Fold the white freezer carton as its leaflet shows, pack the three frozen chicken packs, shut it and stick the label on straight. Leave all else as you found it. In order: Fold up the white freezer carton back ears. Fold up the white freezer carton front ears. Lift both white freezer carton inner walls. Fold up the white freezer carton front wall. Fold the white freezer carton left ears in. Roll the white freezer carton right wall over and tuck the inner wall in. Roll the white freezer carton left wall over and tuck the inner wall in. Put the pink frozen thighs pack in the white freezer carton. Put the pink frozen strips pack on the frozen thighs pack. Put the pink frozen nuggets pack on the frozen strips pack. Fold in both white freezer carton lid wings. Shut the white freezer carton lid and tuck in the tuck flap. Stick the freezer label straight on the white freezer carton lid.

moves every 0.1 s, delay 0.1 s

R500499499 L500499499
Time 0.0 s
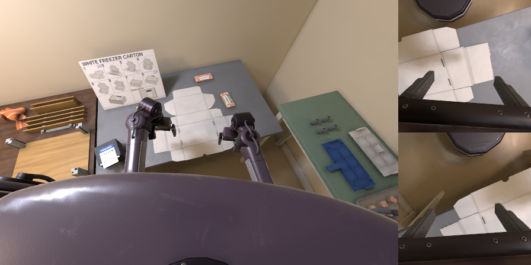C563 R541677321500600500400500510110e557623232 L455671332500600500400500509110e451623245

B503497505
B511490518
R501500500 B521481535
B530473551
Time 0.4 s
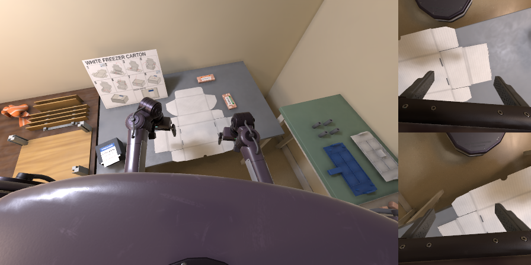C563 R542677322500600500400500509110e557623232 L456671333500600500400500509110e452623246

B536467560
B539465564
B538466563
B534470557
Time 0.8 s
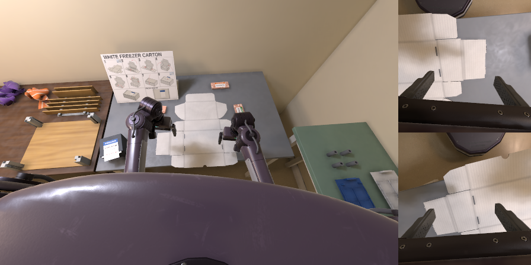C563 R541677322500600500400500510110e554623229 L455671333500600500400500509110e448623244

B527477545
B517486529
B506494512
hold
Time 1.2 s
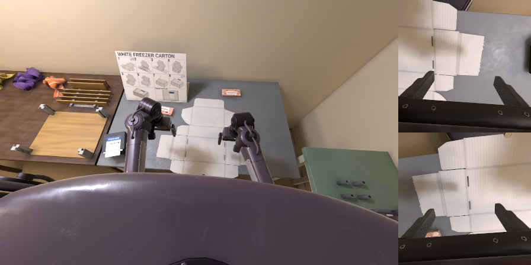C563 R540677320500600499400500510110e555623229 L454671331500600500400500509110e449623242

hold
hold
hold
hold
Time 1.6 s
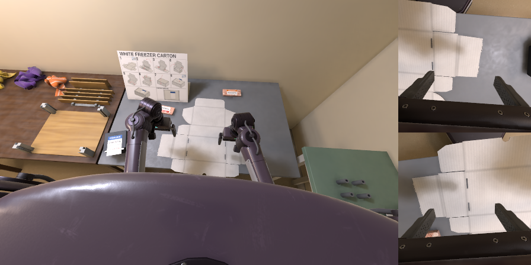C563 R541677322500600500400500509110e557623233 L455671333500600500400500509110e452623245

hold
hold
hold
R505500502508496492460 L500499500504499508460
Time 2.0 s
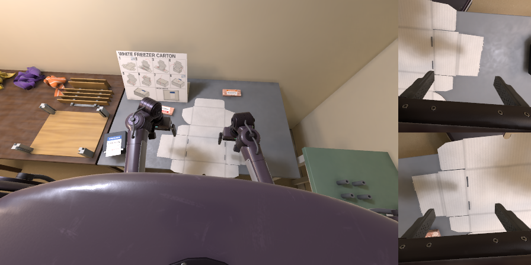C563 R541677321500600500400500510110e556623231 L455671332500600500400500509110e451623244

R509502507516493484460 L502499503508499515460
R511503508518492482460 L503500503510499518460
R510503509518491483500 L505501504511499518500
R509504509518491486460 L504501506513500517500
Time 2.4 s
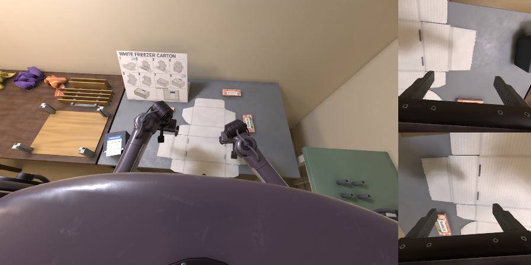C563 R545678325521595522402521502094e576621234 L456671334478597512403477506110e434623246

R508505508517491489460 L504502507514501516460
R507507508518490493467 L505504508515502512460
R506510509518489498500 L506506511516504507466
R504513511516488506500 L507510515516508499500
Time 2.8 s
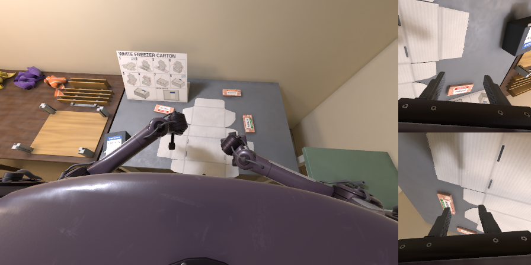C563 R549681329529581551407536497043e598608248 L458672338458585533410456500063e414614261

R502515513514488513500 L508514517514511491500
R500517513507489520500e513494483 L508517517510513484500
R499518513500492523500e510494488 L509519517506513479500
R500517513492496522500 L510520517500512477500
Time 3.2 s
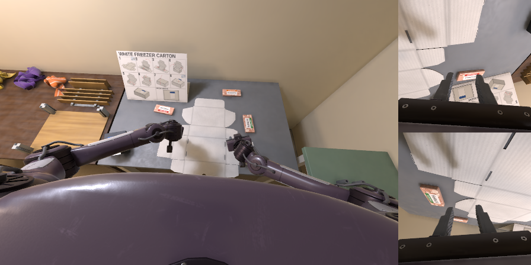C563 R550687336503575566402516486040e605604246 L461679346478581554405470507040e402601274

R502515513485499519500 L511521517495511478500e496499497
R504512512481503514500 L511522514488507481500e509505505
R506510511478505508500 L511521512482503486500e522509515
R507508509476506503500 L510519507478500492500
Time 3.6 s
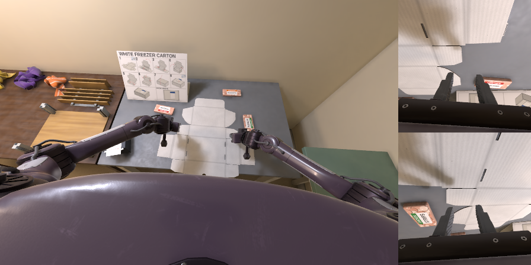C563 R551694342484586549401488488040e605603248 L465688354509589545402500520040e400599275

R508505508475507499500 L509516504476497497500
R507503506477507497500 L508512501478496501500
R506503505479506496500 L506509499481497503500
R505505504482505495500 L504509498485497504500
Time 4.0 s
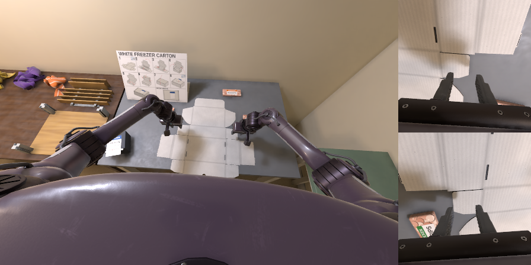C563 R555696346488598518401487503040e593604264 L468695356511598514401509514040e416602285

R503507503486504496500 L503511499489497503500
R502512502492502498500 L502515501494499502500
R501516502497501499500 L501516502498500501500
R501511501 L499510501
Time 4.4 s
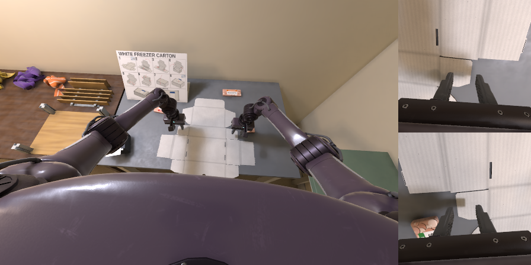C563 R556701348492600501401492509040e579601278 L470701356508600500401508510040e432599294

L499502499
R500498498
hold
hold
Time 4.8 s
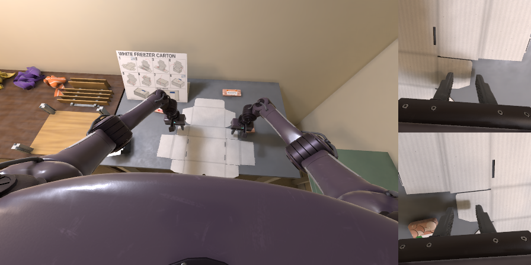C563 R556703348493600501401493510040e576600281 L470703357507600500401507510040e436599295

hold
hold
R500498498 L500498497
R499497497 L500497496
hold
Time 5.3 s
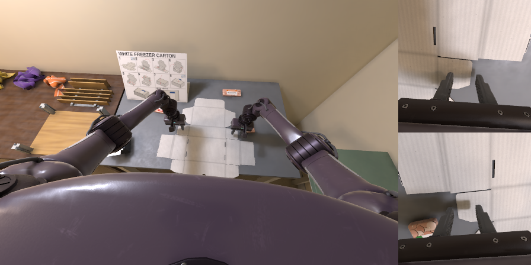C563 R556703348493600501401493510040e576600281 L470703357507600500401507510040e435599295

hold
hold
R501509499 L502509500
R501517500 L503517501
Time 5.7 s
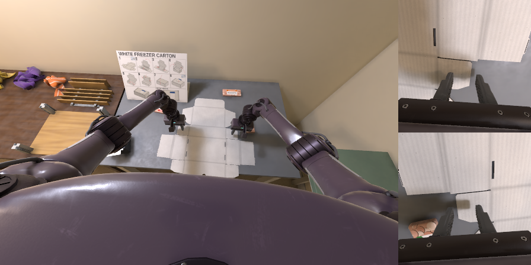C563 R556703348493600501401493510040e577600280 L470703357507600500401507510040e435599295

R500516500 L502515500
R498509499 L502509498
R493503498 L506503496
R489503498 L510502495
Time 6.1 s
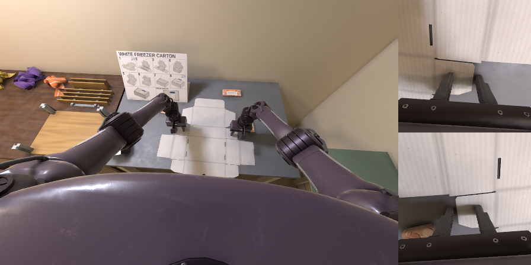C563 R556709350494600501401494510040e570599285 L471709358507600500401507510041e445598298

R488500498 L510500496499500499500
R492497498 L506497496
R494492498 L506491497
R493485498 L507485496
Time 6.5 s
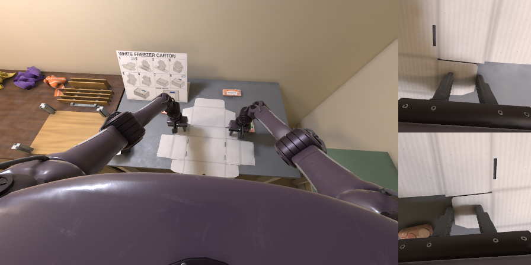C563 R555709349494600500401494510041e569599284 L472709357506600499401506509041e446597297

R490478498 L509478495
R485474498 L513474495
R479473498e505497501 L520473495
R474476500 L526476495
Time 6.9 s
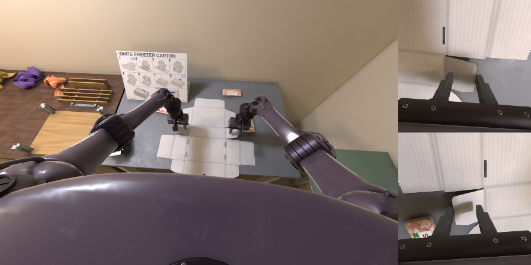C563 R552700349495600501401495510041e575600281 L474700357505600500401505509041e438599296

R468485501500499502500 L532484495
R463494501 L536494495
R461506502500499504500 L538507494499500496500
R464519501500499506500 L535519495499500494500
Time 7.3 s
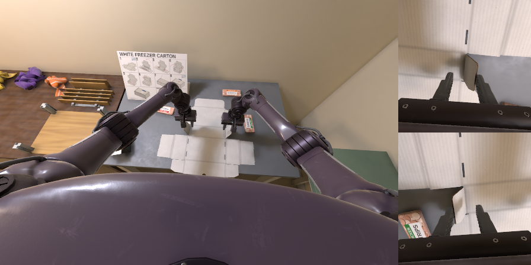C563 R540692353495600501401495510041e573599286 L487692358505600500401505509041e441598300

R471529501500500507500 L527529495498500494500
R481535500499500506500 L518534496498500495500
R493536499499501504500 L507536498498500496500
R486517503501500506500 L515517501500500494500e523495499
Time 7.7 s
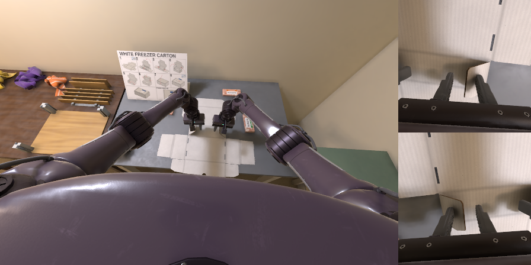C563 R529701352488599500401488510040e562598287 L498701355512599498401512509040e453597298

R492509497502500504500 L508508496501500496500
R495505493502500502500 L503506492
R498500493 L500499493501500499500
R502493496500500500500 L498493495e490505498
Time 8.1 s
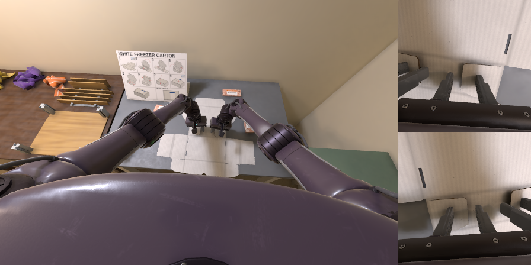C563 R525706352483599502402483510040e556597287 L502706355517599498402517510040e462594298

R508485498499500498500 L492485498500500502500e474513495
R514479497499500496500 L485479498500500505500e470511496
R520476495500500495500 L478476498501500505500e470507498
R525476491500500495500 L473476496501500505500
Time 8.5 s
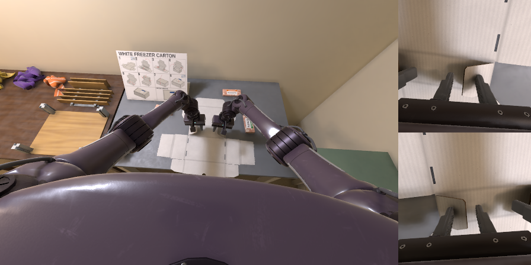C563 R530699351487599501401487509040e562599285 L497699354512599499401512510040e452599295

R526475485500500496500 L472475491500500504500
R526478477499500497500 L471477482500500502500
R526489463 L468489468500500501500
R524502450 L467502455
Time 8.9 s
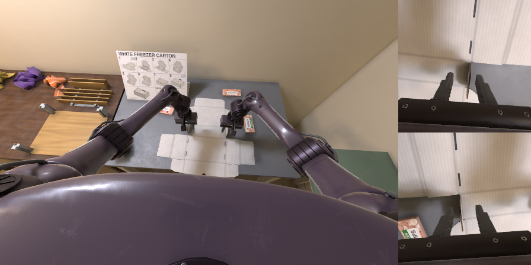C563 R541690344493600501401493510040e577602278 L484690349508600500401507510040e436603291

R519510443500500500500 L471510448
R513514441 L476514445
R510517441 L480517444
R508519442 L482519445
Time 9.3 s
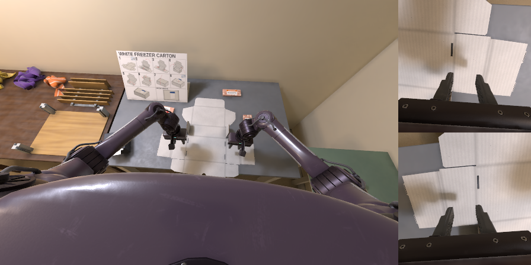C563 R549694320493600501401493510040e593607260 L472694327507600500401507510040e417609276

R507519445 L483519447
R506519449 L484519451e475495472
R504521466 L490521467e486496484
R502522485 L495522485
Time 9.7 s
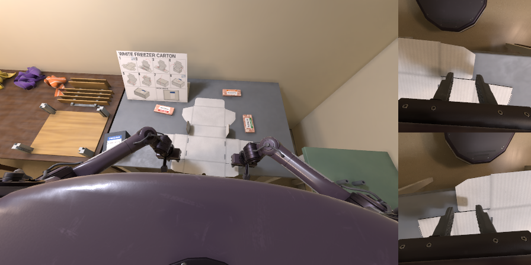C563 R552703297493600501401493510040e602607243 L465703306507600499401507510040e404609261

R501518497 L498518497
R500512500 L500512500
hold
L500504499
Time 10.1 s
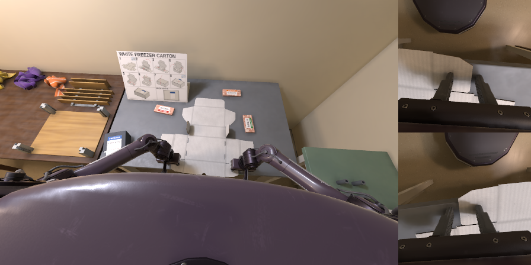C563 R552709296494600501401494510040e602608241 L465709304507600500401507510040e404609260

hold
hold
R492503501 L507503500
R485503502 L513503500
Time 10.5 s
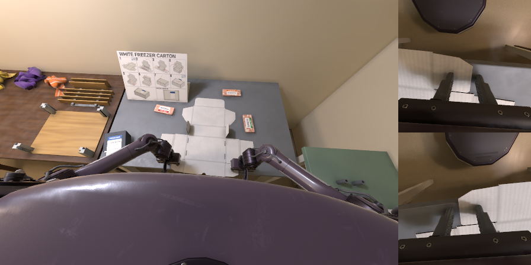C563 R552709296494600501401494510040e601608242 L464709305506600500401506510040e405609260

R485501502 L514501500
R493498501 L507498500
R495492501 L506492500
R494486500 L507485499
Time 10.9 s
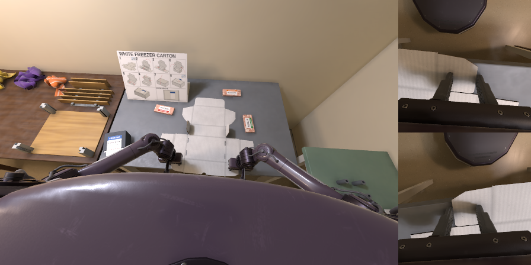C563 R549709296495600500401494510041e600609242 L467709305506600499401506510041e406610260

R491479499 L510479497
R486475499 L513476497
R480475501 L520475497
R474477502 L526477496
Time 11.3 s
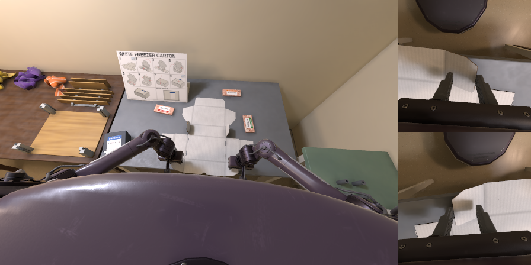C563 R547700297495600501401495510041e601608241 L469700304505600500401505510041e406610260

R467484503 L532484496
R463494503 L536494496
R462507503500500505500 L538507496499500496500
R464520503500499506500 L537519496499501494500
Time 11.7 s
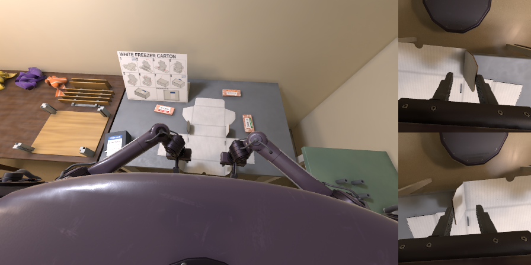C563 R535692300496600501401495510041e594612247 L481692305505600500401505509042e413614264

R471529502500499507500 L530529496498501493500
R482535501499500506500 L519535497497500494500e501503501
R494535500499500504500 L507536499498499496500
R486515502501500506500 L514515500501500494500
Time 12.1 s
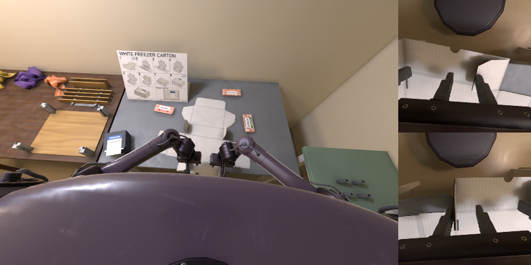C563 R523700299488599501401488510040e587615247 L493700302512599498401512510040e420616263

R491511497501500504500 L508510495501500495500
R494508495501500503500 L504508494
R497503496 L501502498
R500499497500500500500 L499496499500501500500
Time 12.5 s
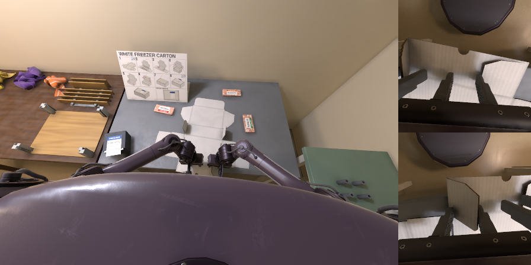C563 R521704300484599502402484510041e587615247 L496705302517599499402517509040e420616264

R506490498499500498500 L494488501500500502500
R513481499499500496500 L487480502500500504500
R520477498500500495500 L479477502500500505500
R526476498500500495500e512493501 L474477503501500505500
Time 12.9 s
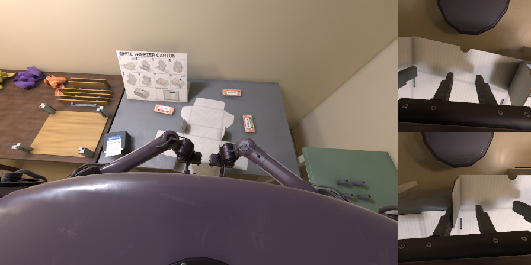C563 R524699298488599501401488510040e588615245 L492699302513599499401513510040e418615262

R530476503499500496500 L471477508501500504500
R535478511499500497500 L468478516500500503500
R542490519 L463490527
R548503525 L457504534
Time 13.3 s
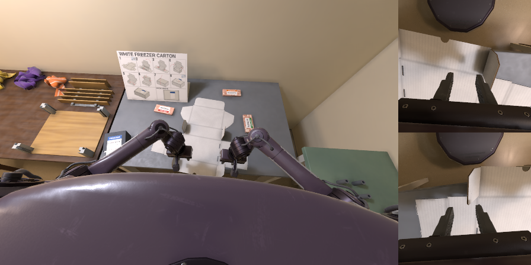C563 R538690302493600501401493510040e594612246 L479690308508600500401508510040e413613263

R552513527 L454513535
R552518525 L454518534
R551521523 L454521533
R548522522 L456522531
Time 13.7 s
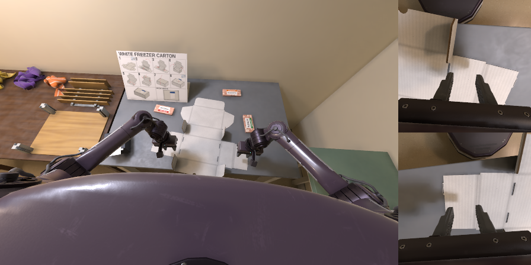C563 R561696313493600500401493510040e600607248 L459696323507600499401507510040e407608266

R540518518 L464518524
R528513512 L474513517
R515506505 L487506508
L496501501
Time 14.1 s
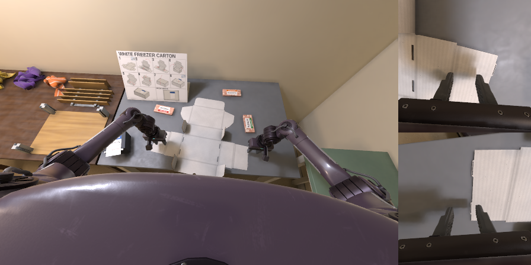C563 R577703320493600500401493510040e601604252 L445703333508600499401508510040e406606271

hold
hold
hold
hold
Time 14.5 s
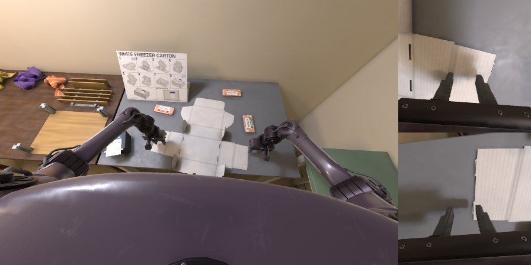C563 R577703320493600501401493510040e601604253 L444703334507600499401507510040e406606272

R499501500 L501500500
R499501500 L501501500
hold
hold
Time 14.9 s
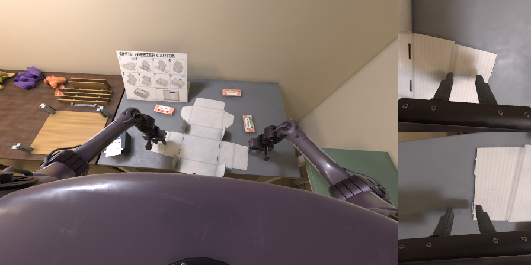C563 R577704320493600500401493510040e601604253 L445704334507600499401507510040e407606272

hold
R500479499 L500484498
R498461498 L500469498
R490462492 L500465497e490492502
R477473484500501500500 L505470493
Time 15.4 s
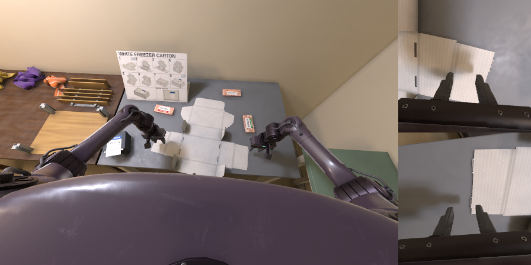C563 R576695320493600501401493510040e604603251 L445697333507600500401507510040e404605271

R462484477500503500500 L514480483500502500500
R452493471500503500500e493509492 L523490473500503500500
R447498468500503500500 L528495467500503500500
R447498468500504500500 L531497466500504500500
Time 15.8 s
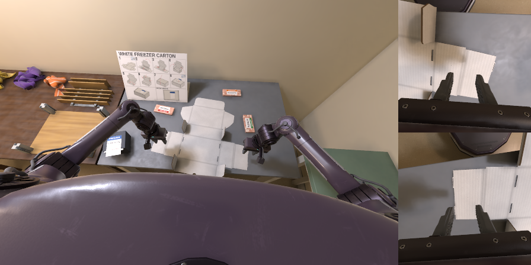C563 R562688311493600501401493513040e604604247 L451688327507600500401507512040e402604268

R447498468500504500500 L532498465499504500500
R449499470500503501500 L531499466499504500500
R458507475500502501500 L527503470500503500500
R469515481500502500500 L521508476500503500500
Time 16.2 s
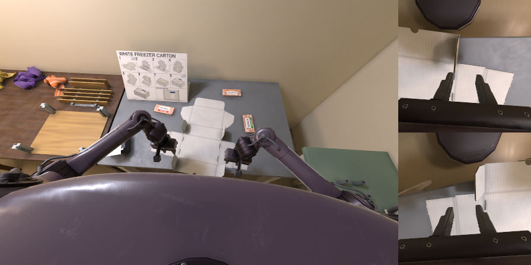C563 R538687298493600502402493519040e596611244 L464687312507600499402507518040e404607264

R483520489 L512515486
R493520497 L506519495
R486509503 L508515498
R473498505 L514508497500500499500
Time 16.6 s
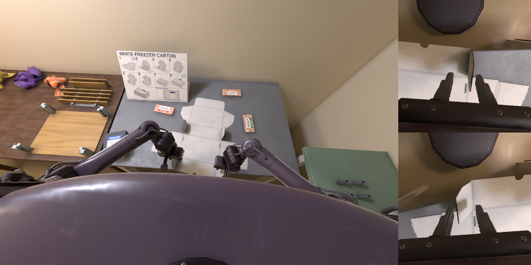C563 R530695294494600502402493520040e592614242 L470693306507600498402507520040e406610262

R468501506500500502500 L515506496500500498500
R469509505500500503500 L514508496500500497500
R474512504501500504500 L517510495500500496500
R478513504502500505500e493500510 L520512495499500496500
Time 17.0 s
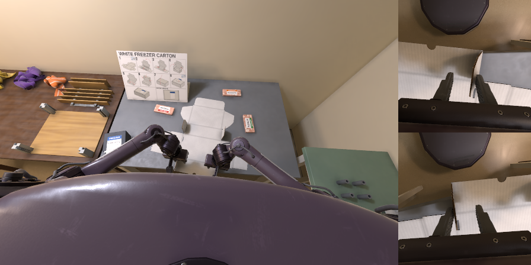C563 R517697296491600501402491520040e583617246 L476697305509600498403510520040e410612262

R483515503502500505500 L518514495499500496500
R488515502501500504500 L514515497500500496500
R493513501501500503500 L508514498500500497500
R496510500 L504510498
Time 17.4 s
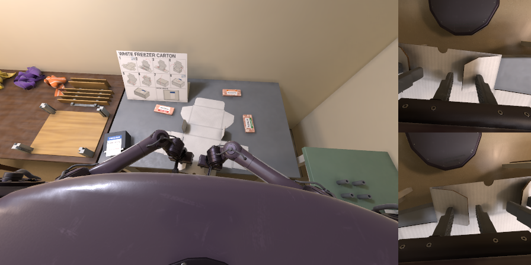C563 R509703298485599503403485520040e581617249 L483703303515599497403515520040e413613261

R499503499 L501502499
R502495498 L498495499
R507486497499500498500 L493486500501500502500
R514480496499500496500 L487480502501500504500
